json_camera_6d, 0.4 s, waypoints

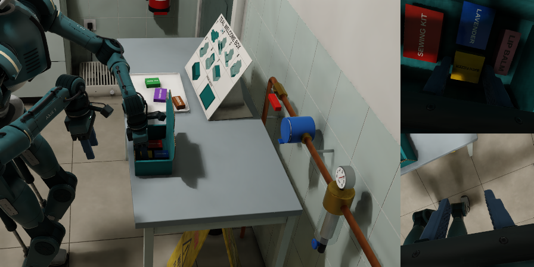R -310 43 1434, 14 79 60, 1 60 -80, 50. L -193 70 1773, 13 77 62, 13 61 -78, 47. Base. Camera 1948, 7 -79 -60
{"right": {"position": [-0.310, 0.043, 1.434], "rotation": [0.990, -0.115, -0.077, 0.008, 0.603, -0.798], "gripper": 0.050}, "left": {"position": [-0.193, 0.070, 1.773], "rotation": [0.983, -0.182, 0.028, 0.135, 0.606, -0.784], "gripper": 0.047}, "base": [0.000, 0.000, 0.000]}

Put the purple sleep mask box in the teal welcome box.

{"right": {"position": [-0.310, 0.043, 1.434], "rotation": [0.990, -0.115, -0.077, 0.008, 0.603, -0.798], "gripper": 0.050}, "left": {"position": [-0.193, -0.001, 1.741], "rotation": [0.973, -0.219, 0.071, 0.192, 0.602, -0.775], "gripper": 0.052}, "base": [0.000, 0.000, 0.000]}
